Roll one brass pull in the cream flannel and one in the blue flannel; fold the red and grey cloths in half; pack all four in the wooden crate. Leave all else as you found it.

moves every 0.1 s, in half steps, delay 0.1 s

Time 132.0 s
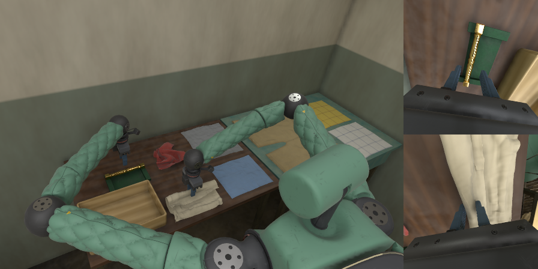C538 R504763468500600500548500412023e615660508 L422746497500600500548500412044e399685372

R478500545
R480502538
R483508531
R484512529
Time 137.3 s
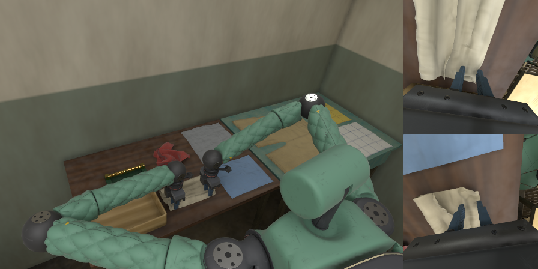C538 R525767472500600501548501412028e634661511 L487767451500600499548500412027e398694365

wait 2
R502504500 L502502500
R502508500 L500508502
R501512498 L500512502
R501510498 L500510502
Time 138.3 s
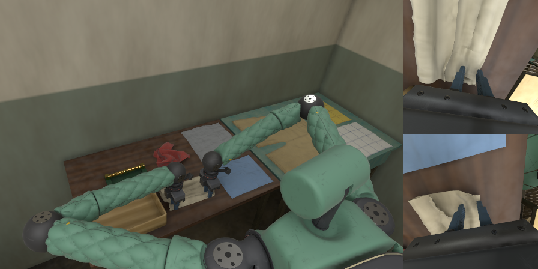C538 R525769472500600501548501412028e634663512 L487769452500600500548500412021e398695366

R499502504 L499502504
R499502504500500500491 L499502504500500500496
R499502504500500500491 L499502504
R499500504500500500495 L499502504500500500495
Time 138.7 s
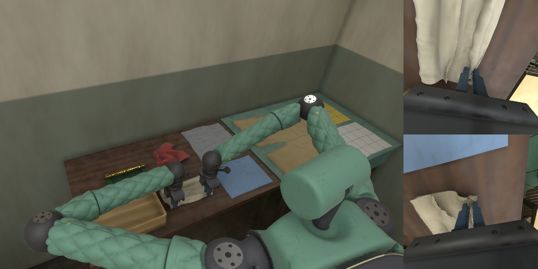C538 R525769473500600500548500412009e634663512 L486769453500600500548500412011e398695366

R499500506 L497502505500500500495
R499502506 L497502505
hold
hold
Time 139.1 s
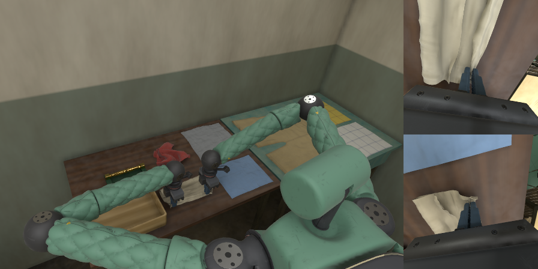C538 R524769474500600500548500412002e634663512 L486769454500600500548500412006e398695366

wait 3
R501486504 L500486500
R499470506 L499472502
R499460511 L497460505
R499458511 L497458505
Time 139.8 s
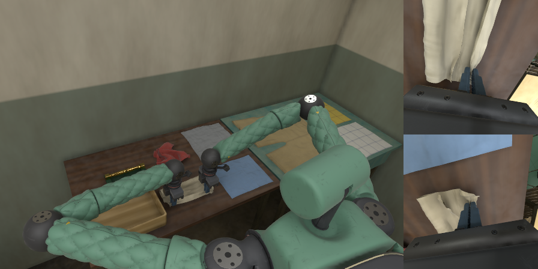C538 R524767475500600500548500412002e634662511 L485767454500600500548500412006e398694366

R497460513e499480496 L494458510
R492462518e497482497 L491462515
R488464526e498490499 L487464524
R486468528 L486468528
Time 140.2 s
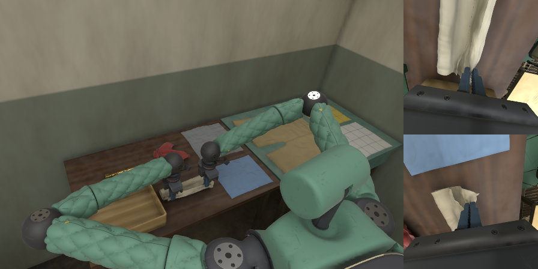C538 R523759478500600500548500412002e636657511 L484759457500600500548500412006e397692366

R487474530498500499500 L485474530498500500500
R485478532495500497500 L483478533496500499500
R482484535495500497500 L480484538493500498500e504492526
R482488535495500497500 L480488538493500498500
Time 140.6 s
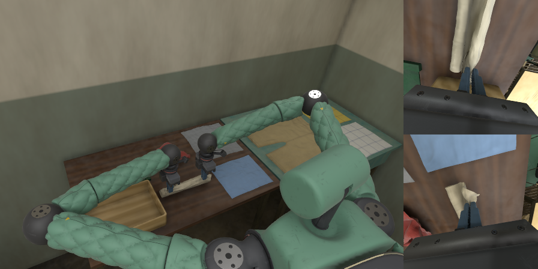C538 R519753485501600498548498412002e635657510 L480754464501600498548498412006e398689370

R489492523 L487492524
hold
R502496500
hold
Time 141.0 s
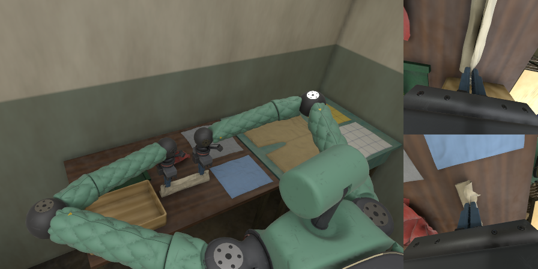C538 R516753490502600496548495413002e634657510 L477753468502600495548495412006e399688372

L502496500
hold
L502496500
R500490502 L500488502
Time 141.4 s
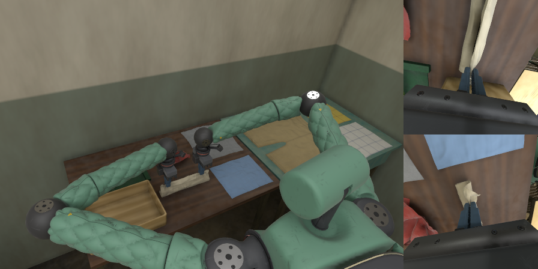C538 R516752489502600496548496413002e634657510 L477753468502600495548495412006e399688372

R499482506 L497480505
R498476509 L496476509
R498476509 L496476509
R496476509 L498476509
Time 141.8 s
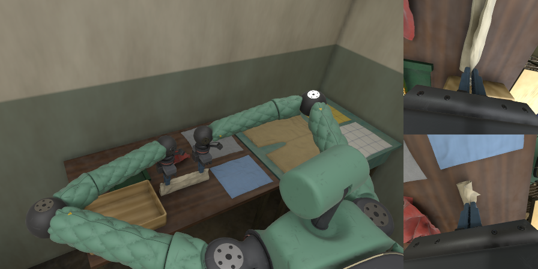C538 R515749491502600496548496412002e634656510 L476750470502600495548495412006e399687372

R498478509 L498478507
R499484504 L499484504
hold
hold
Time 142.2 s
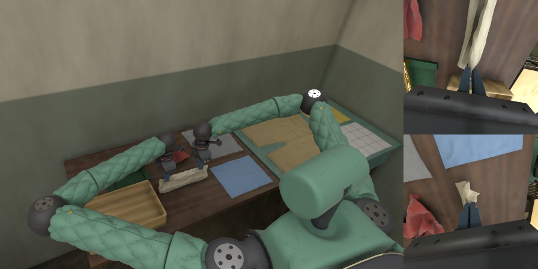C538 R515747493502600496548496413002e634655510 L476747471502600495548495412006e399686373

hold
hold
hold
R504498499
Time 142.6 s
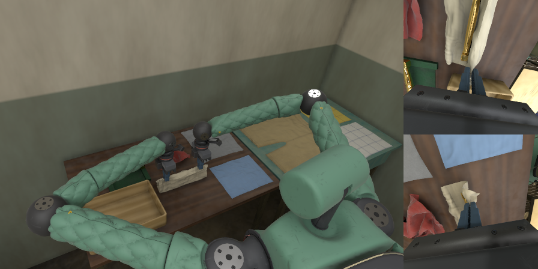C538 R515746492502600496548496413002e634655510 L476747471502600495548495412006e399686373

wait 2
R504496499
R499498506498500499500 L497498505498500499500
R492502518495500497500e480516503 L490504519495500497500
R486510528493500496500e472522503 L484510529493500496500
R485514532493500496500 L485514530491500496500
